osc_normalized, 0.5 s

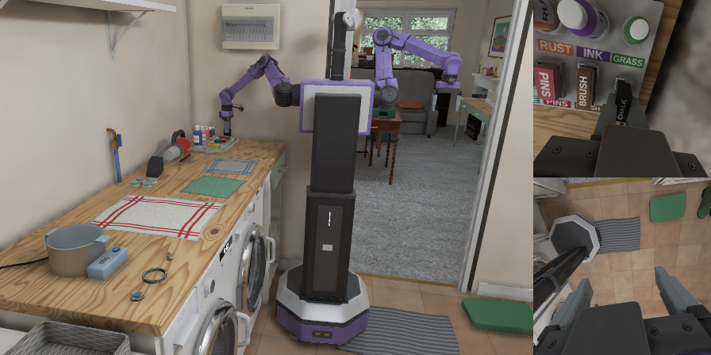R 76 -515 1210, 0 0 -100, 0 -100 0, 94. L 428 611 981, 0 0 -100, 99 -10 0, 19. Base. Camera -1886 112 1509, 94 10 -33, 11 -99 1

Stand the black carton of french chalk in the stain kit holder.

[0.000, 0.000, 0.000, 0.000, 0.000, 0.000, -1.00, 0.002, -0.001, -0.063, 0.000, 0.000, 0.000, 0.64, 0.000, 0.000, 0.000]
